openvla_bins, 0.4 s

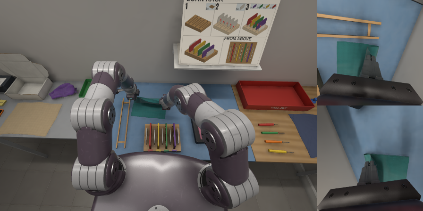R 52 -22 950, 3 -1 100, -7 100 1, 2. L -165 -56 967, 2 29 96, 8 -96 28, 2. Base. Head 5 57. Camera 1675, 0 -54 -84

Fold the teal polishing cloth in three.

127 131 107 91 126 129 0 127 137 107 104 128 129 2 128 128 128 128 128
